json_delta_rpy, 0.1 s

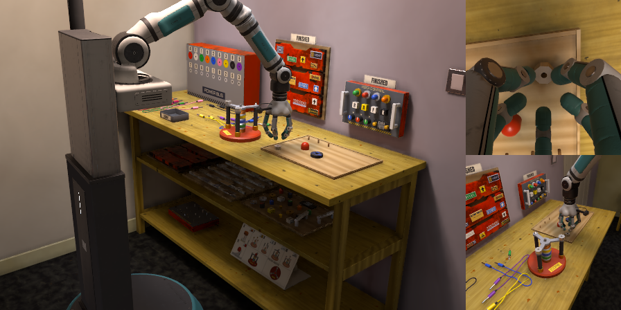R 643 -97 71, 0 0 -100, 83 56 0, 38, tips 0 -27 147, 25 -9 146, 16 22 146, -16 22 146, -26 -8 147. Base. Camera -574 -1649 704, 51 79 -35, 84 -54 1

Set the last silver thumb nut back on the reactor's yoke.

{"arm": {"position": {"x": 0.2, "y": 0.9, "z": -6.9}}}
